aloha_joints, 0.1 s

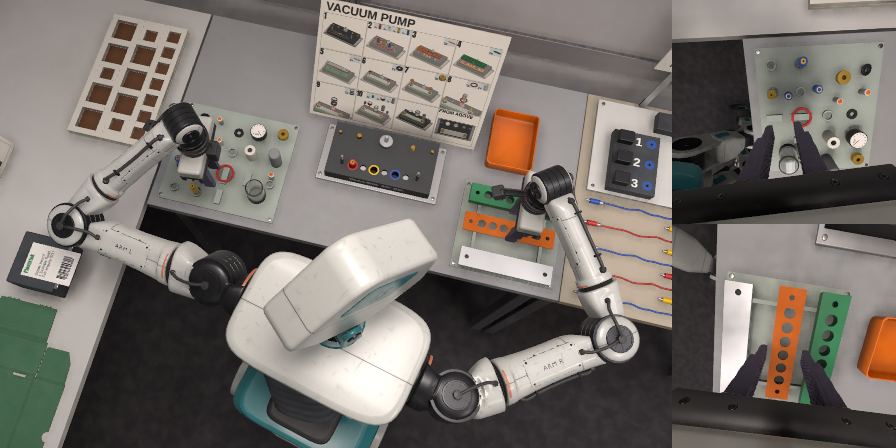R joints 89 47 -79 96 90 -99 126, 484 -246 907, 0 1 -100, 97 23 0, 55. L joints 119 100 -95 129 102 -111 -40, 269 418 955, 1 -1 -100, 95 32 0, 32. Torso joints 294. Base. Camera -69 -76 2267, 26 14 -96, 45 -89 -1
[2.085, 1.746, -1.662, 2.255, 1.780, -1.934, -0.693, 0.25, 1.545, 0.828, -1.386, 1.678, 1.578, -1.735, 2.193, 0.43, 0.294, 0.000, 0.000, 0.000]

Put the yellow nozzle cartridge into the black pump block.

[2.026, 1.876, -1.606, 2.245, 1.723, -1.966, -0.844, 0.25, 1.547, 0.827, -1.386, 1.678, 1.579, -1.737, 2.194, 0.43, 0.293, 0.000, 0.000, 0.000]
